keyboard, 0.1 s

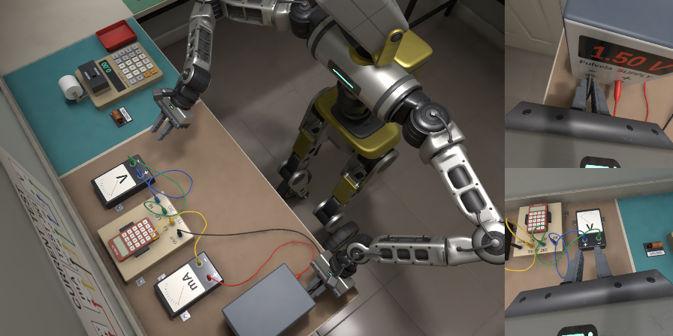R -263 989 632, -60 71 -36, -62 -13 78, 21. L 172 1127 205, -52 77 -37, -58 -1 81, 10. Base. Camera 1182, 1 89 46, 100 -1 0

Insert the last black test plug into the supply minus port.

L> a3 s1 x10
